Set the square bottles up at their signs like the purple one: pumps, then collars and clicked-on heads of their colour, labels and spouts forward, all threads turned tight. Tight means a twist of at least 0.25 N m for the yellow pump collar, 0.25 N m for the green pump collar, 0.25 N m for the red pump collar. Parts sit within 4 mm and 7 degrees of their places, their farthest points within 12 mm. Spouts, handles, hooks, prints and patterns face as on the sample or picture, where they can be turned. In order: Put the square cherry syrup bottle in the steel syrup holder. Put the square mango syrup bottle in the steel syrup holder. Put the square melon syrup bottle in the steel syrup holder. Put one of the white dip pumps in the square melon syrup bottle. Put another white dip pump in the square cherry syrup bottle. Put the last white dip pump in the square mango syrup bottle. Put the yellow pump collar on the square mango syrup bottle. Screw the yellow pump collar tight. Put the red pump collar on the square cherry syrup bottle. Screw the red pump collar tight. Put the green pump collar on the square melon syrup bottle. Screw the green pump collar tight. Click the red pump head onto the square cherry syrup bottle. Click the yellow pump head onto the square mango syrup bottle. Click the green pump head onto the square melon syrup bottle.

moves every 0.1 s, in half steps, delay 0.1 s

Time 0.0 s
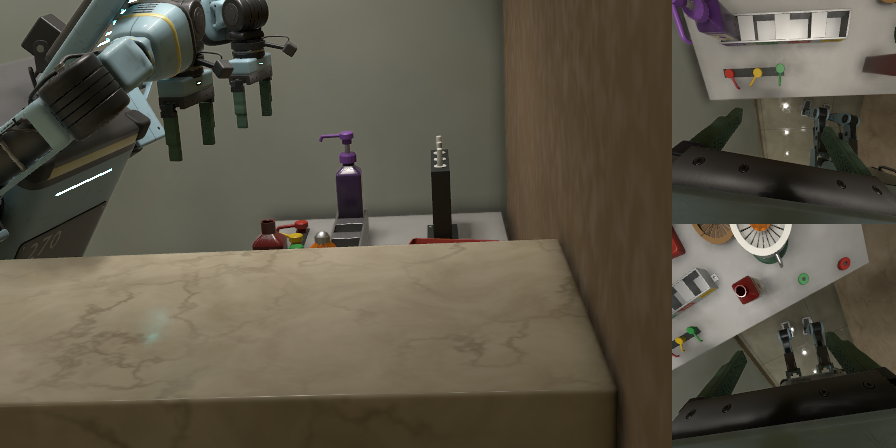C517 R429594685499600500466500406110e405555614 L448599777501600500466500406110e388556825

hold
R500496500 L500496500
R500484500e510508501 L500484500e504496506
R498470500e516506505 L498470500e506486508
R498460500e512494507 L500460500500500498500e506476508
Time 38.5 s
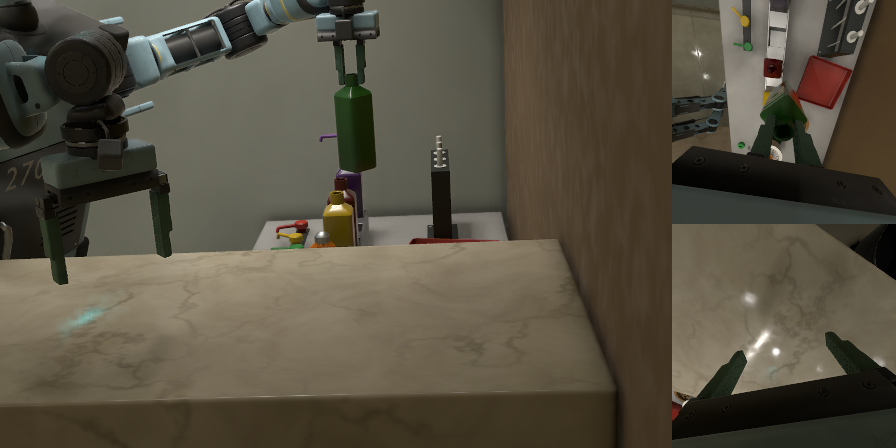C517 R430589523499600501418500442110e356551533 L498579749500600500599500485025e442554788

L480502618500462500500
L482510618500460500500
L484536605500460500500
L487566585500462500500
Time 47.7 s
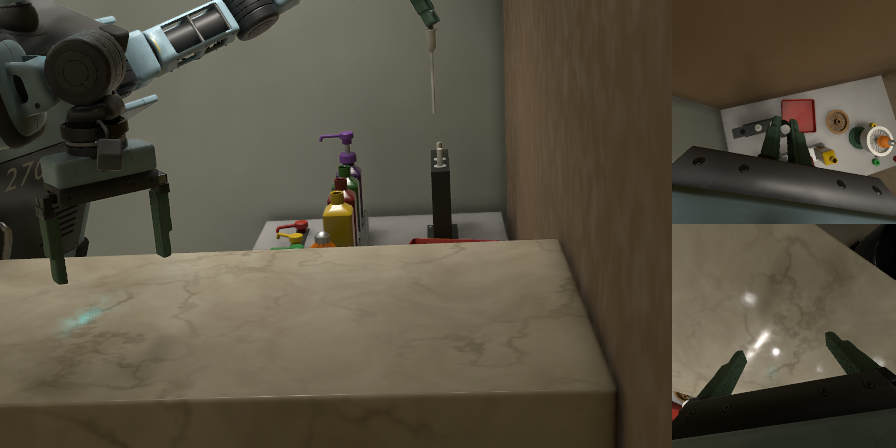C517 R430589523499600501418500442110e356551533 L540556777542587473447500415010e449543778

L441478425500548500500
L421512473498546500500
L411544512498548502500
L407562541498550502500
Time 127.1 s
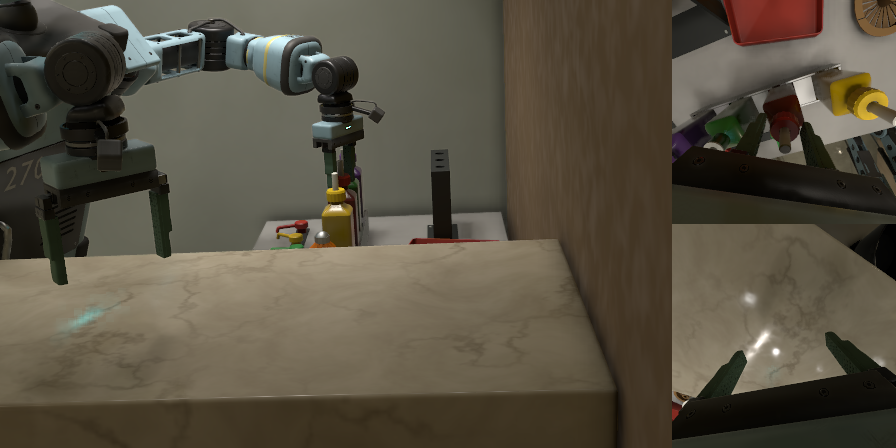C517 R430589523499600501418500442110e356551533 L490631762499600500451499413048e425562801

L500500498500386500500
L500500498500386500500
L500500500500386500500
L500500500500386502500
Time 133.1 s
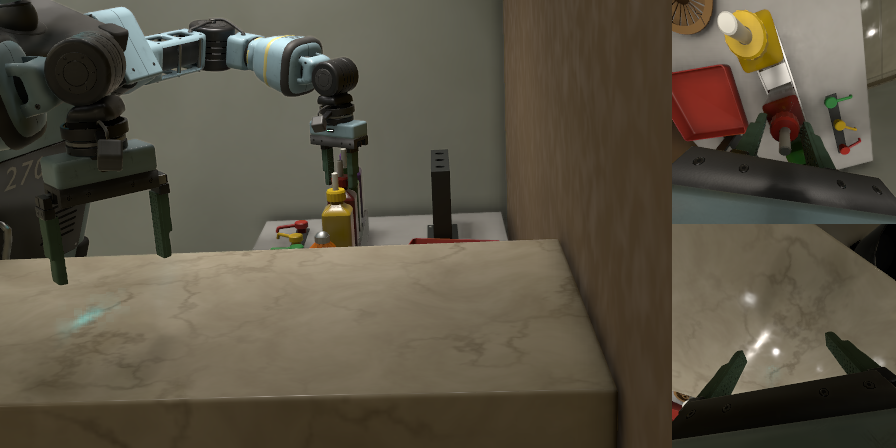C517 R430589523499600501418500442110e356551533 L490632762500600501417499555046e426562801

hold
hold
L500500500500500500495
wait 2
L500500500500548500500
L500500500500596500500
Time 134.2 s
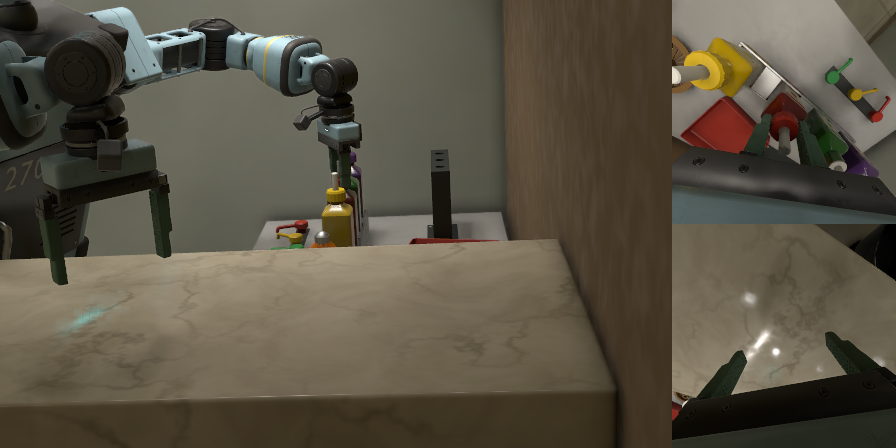C517 R430589523499600501418500442110e356551533 L490632761500600501471499596035e425562801

L500500502500568500500
L498500502500526500500
hold
hold
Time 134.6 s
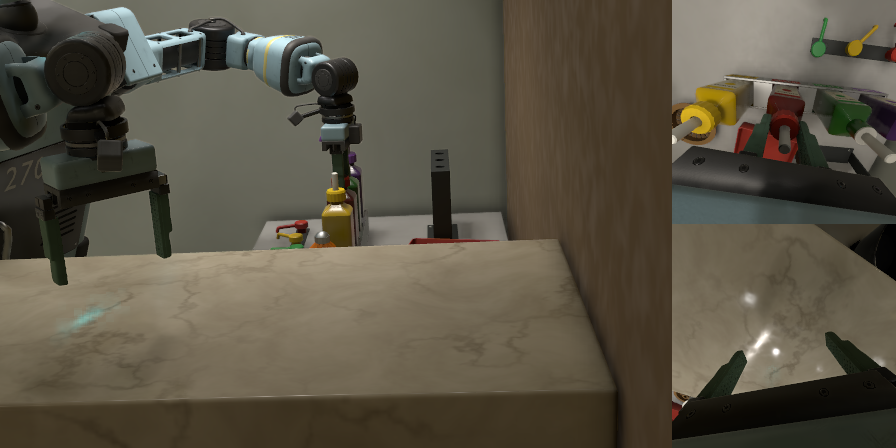C517 R430590523499600501418500442110e356551533 L490632761500600500519500598036e425562801

L498500502500496500500
L498500502500492500518
L498500502502492500500
hold
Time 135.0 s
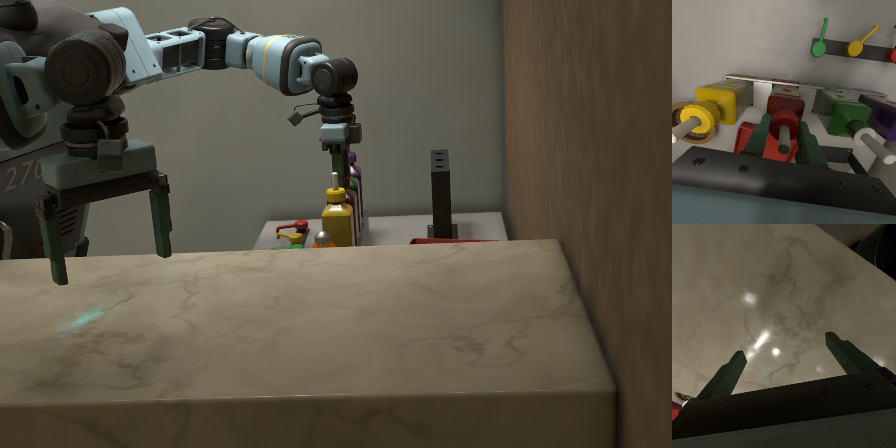C517 R430589523499600501418500442110e356551533 L490632761501600500518500598043e425561801

hold
hold
L500488500
L500472500
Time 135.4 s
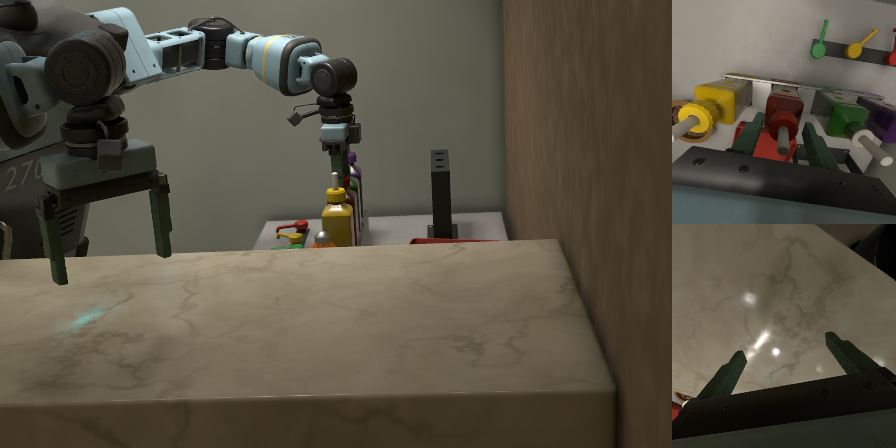C517 R430589523499600501418500442110e356551533 L490632762501600501516499599054e425561801

L500444500
L500422500
L500410502
L500416502
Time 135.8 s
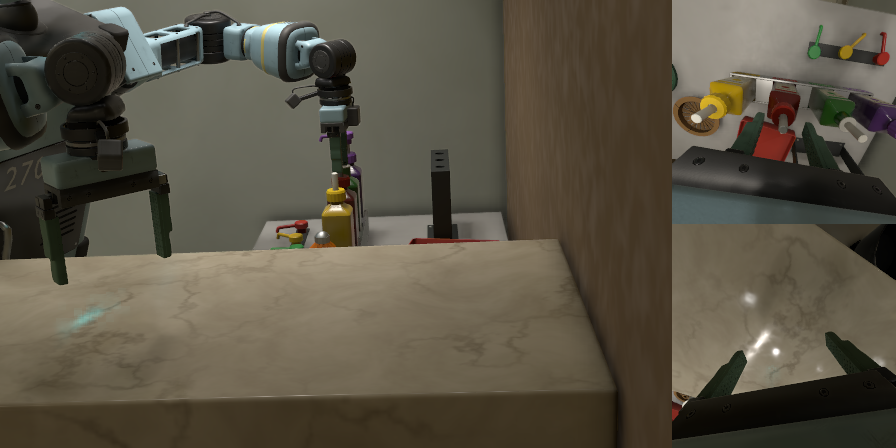C517 R430589523499600501418500442110e356551533 L490620762501600501516499599054e424558801

L500436502
L500464500
L500482500
hold
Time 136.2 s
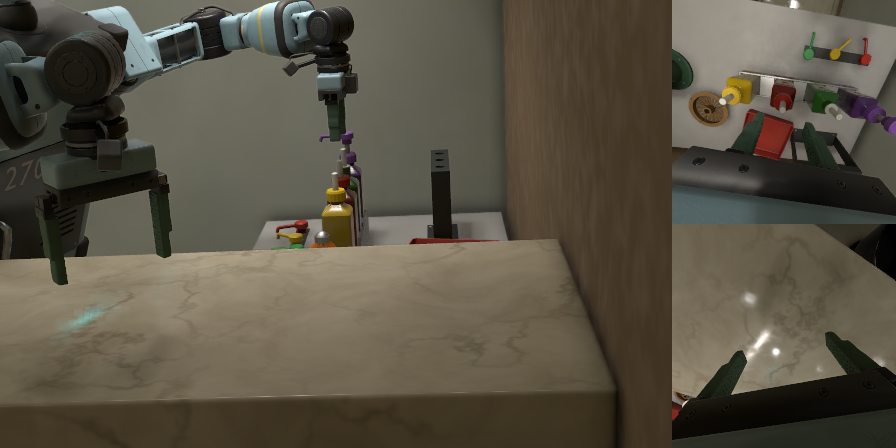C517 R430589523499600501418500442110e356551533 L490606762501600501516499599054e424557801

hold
hold
B499500504
B497499516
B494498533
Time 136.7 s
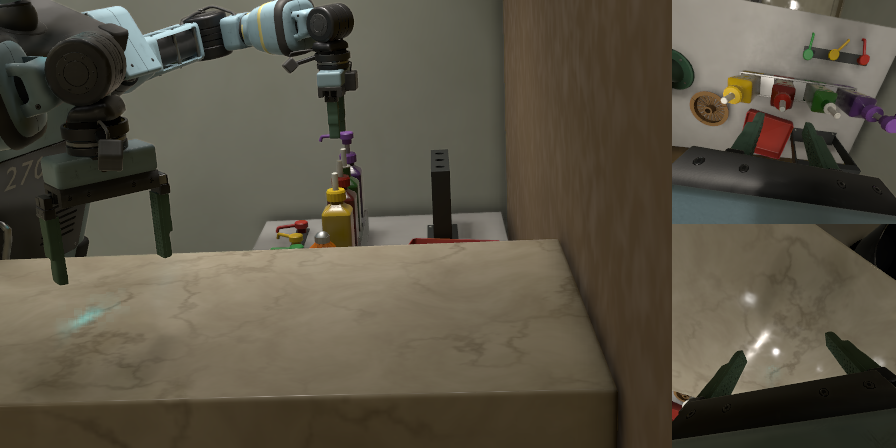C517 R430590523499600501418500442110e356551533 L489606762501600501516499599054e423557802

B492497549
B490496560
L500500500 B489496565
B489496565
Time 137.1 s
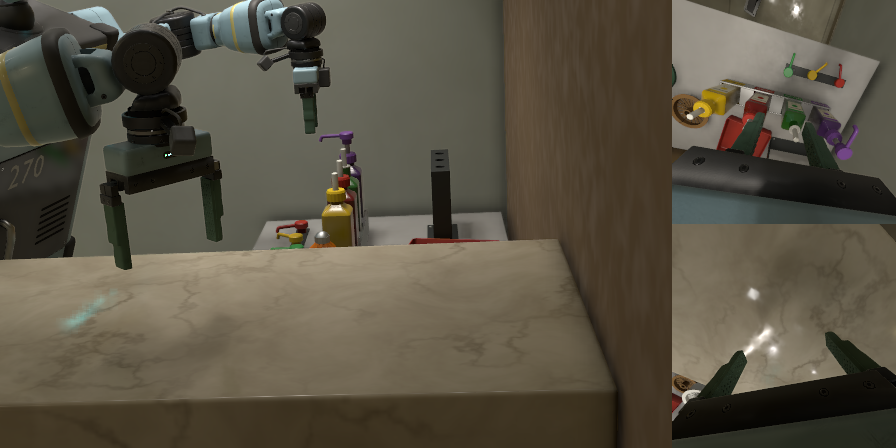C517 R444589533499600501425500433110e372551536 L476606777500600501505499600054e402557811

B490496559
B492496548
B494498534
B497499516
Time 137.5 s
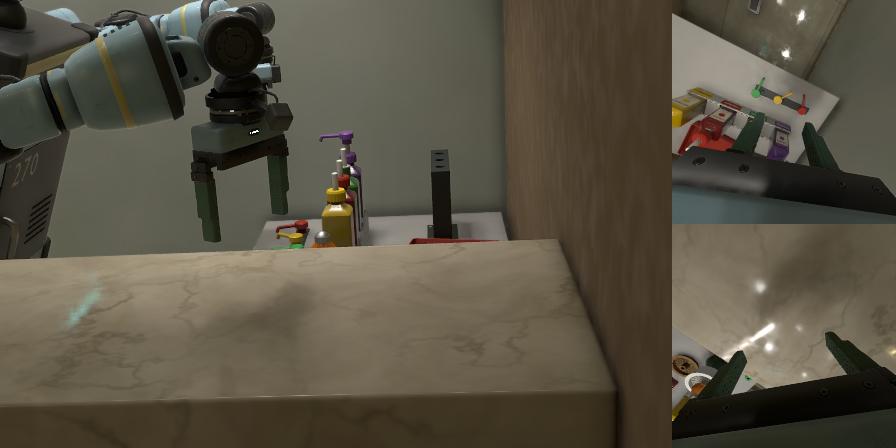C517 R465589556499600500440500420110e392551543 L447606801501600501484500599054e372557818

hold
hold
hold
hold
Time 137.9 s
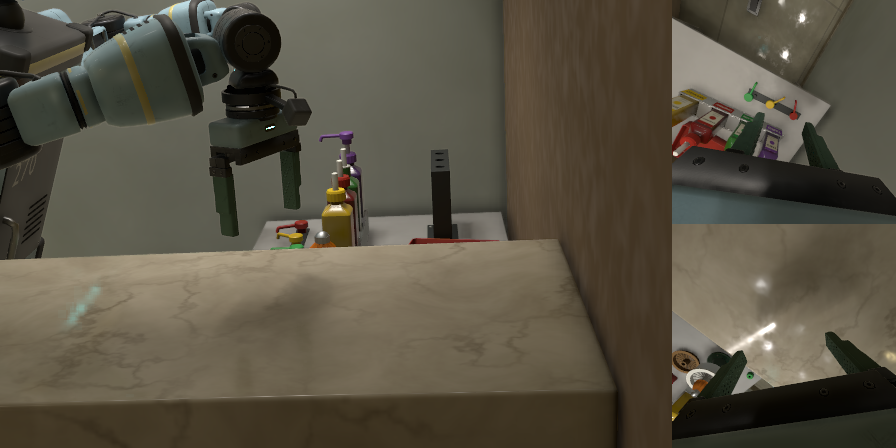C517 R468589559499600500443500418110e395551544 L443606804500600501482499598054e367557819

hold
L499502485500498500500
L499506467500494500500
L501512439500488500500
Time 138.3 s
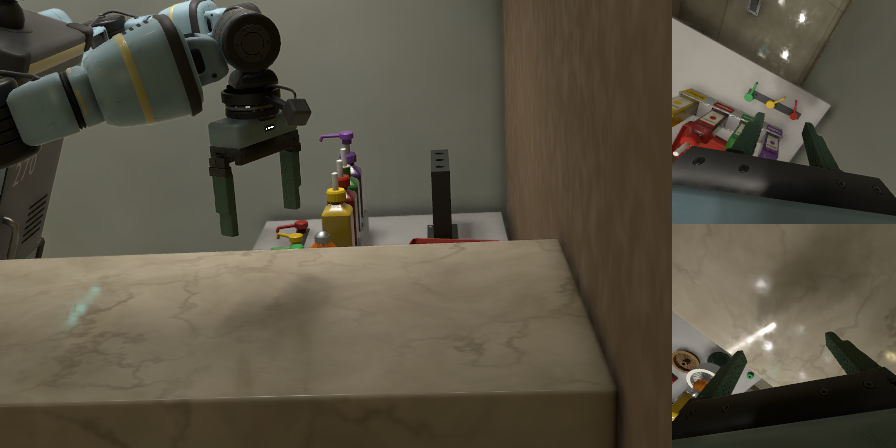C517 R468589559499600501443500418110e395551544 L443606803500600501481499598054e368558819

L500518412500484500500
L499522391500482500500
L499524381500478500500
L500524377500476500500e572578468
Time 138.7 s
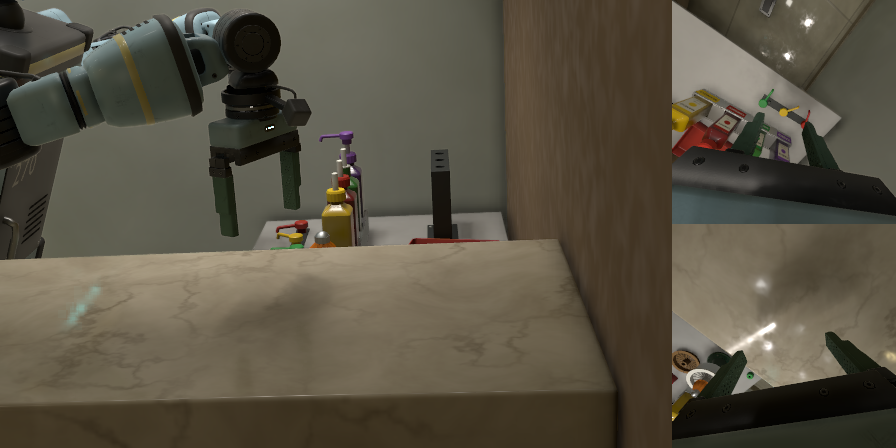C517 R468589559499600501443500418110e395551544 L443609788500600501472499596054e375569818

L500524377500478500500e575548465
L498524375500478498500e577524463
L498524375500476500500e581512458
L498524377500476500500e585512448
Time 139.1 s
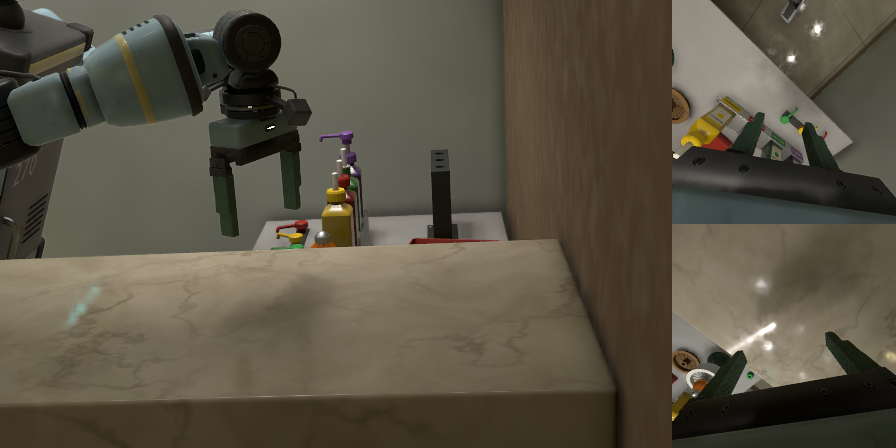C517 R468589559499600500443500418110e395551544 L442615758500600501454499589054e391581810

L500524377498478500500e584504442
L498526377498478500500e586500434
L498524377500476500500e584502424
L497526379500476500500e579500415
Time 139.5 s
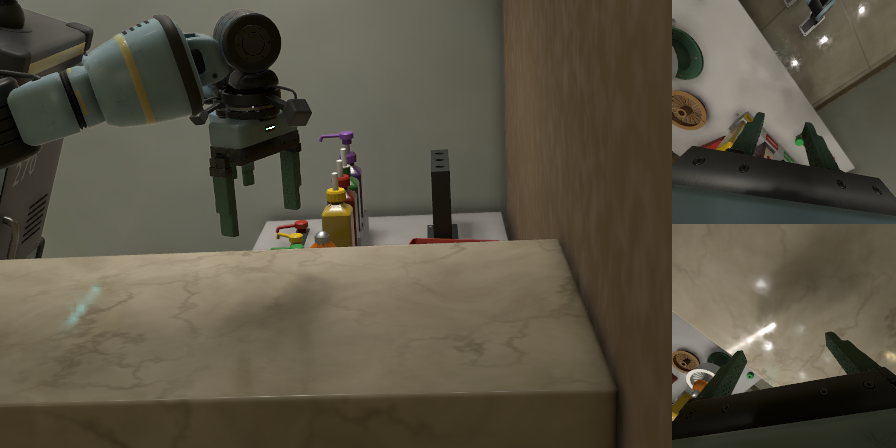C517 R468590559499600500443500418110e395551544 L442620733500600501441500581054e410582797

L498524377498476500500e573502405
L500526377498478500500e564514399
L498526377498478500500e560504392
L498524377500478498500e550500388
